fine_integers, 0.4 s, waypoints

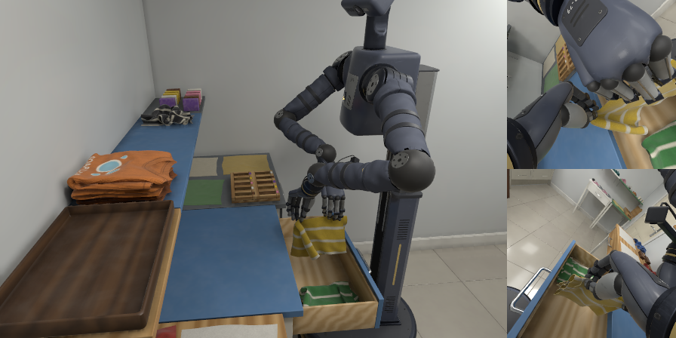R 182 194 908, -1 13 -99, -4 99 13, 0, tips 17 43 123, 22 57 126, 4 56 125, -13 51 122, -27 53 109. L 306 204 908, 18 11 -98, -15 98 9, 0, tips 15 -46 123, 23 -56 127, 4 -53 125, -13 -47 122, -28 -49 109. Base. Camera 468 1232 1556, 0 -91 -41, -100 1 -2
18215,19404,90807,614,-31216,-2099,0,1708,4285,12272,2215,5709,12553,383,5591,12506,-1266,5071,12192,-2723,5288,10942,30643,20447,90830,-2110,29378,1510,0,1524,-4550,12326,2265,-5585,12669,393,-5284,12540,-1296,-4689,12178,-2797,-4887,10938,0,0,0

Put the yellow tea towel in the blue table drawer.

17844,24201,88610,631,-31094,-3608,0,1882,6958,10875,1940,3992,11802,450,4712,12094,-1255,5090,12163,-2721,5207,10940,30297,25332,88637,-2206,29278,3009,0,1681,-5658,11897,2064,-4396,12240,468,-4892,12401,-1296,-4682,12178,-2791,-4883,10938,1,1,-1
